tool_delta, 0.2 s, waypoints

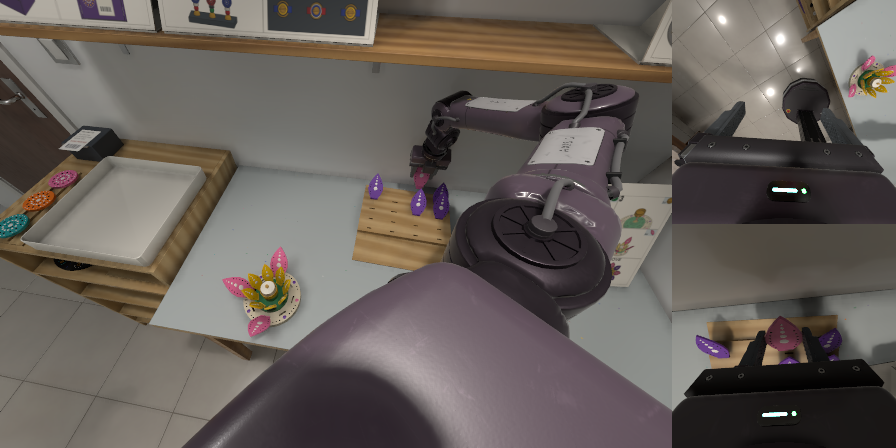R 289 605 652, 5 96 28, 99 0 -17, 50. L -462 294 -8, 0 100 0, 71 0 71, 110. Base. Head -45 54. Camera 716, 0 81 59, 100 0 0

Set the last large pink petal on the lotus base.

R507482471497515483490 L500500500500500500500 B500500500 E500500
